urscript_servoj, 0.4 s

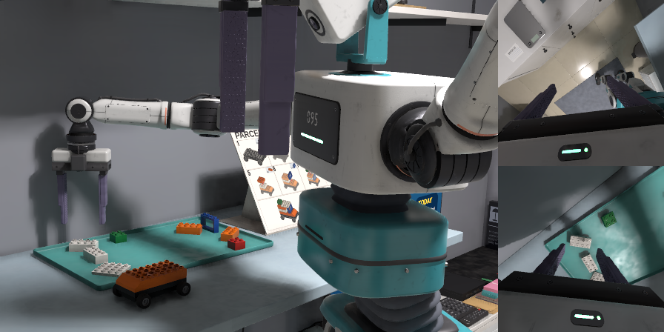R joints 73 62 -65 54 78 -93 94, 499 -574 84, 0 1 -100, -97 24 1, 78. L joints -6 133 24 82 132 -107 10, 372 427 428, 0 0 -100, 0 -100 0, 128. Torso joints 388. Base. Camera 537 1010 507, -26 -95 -18, -96 27 2
servoj([1.2667, 1.0781, -1.1288, 0.9398, 1.3670, -1.6293, 1.6372]) # right
rq_move(99) # right
servoj([-0.1024, 2.3217, 0.4133, 1.4296, 2.3098, -1.8651, 0.1787]) # left
rq_move(0) # left
set_torso([0.388])
set_base([0.000, 0.000, 0.0000])

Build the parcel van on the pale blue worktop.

servoj([1.2407, 1.0700, -1.1292, 0.9191, 1.3568, -1.5892, 1.6430]) # right
servoj([-0.1036, 2.3224, 0.4135, 1.4287, 2.3102, -1.8654, 0.1785]) # left
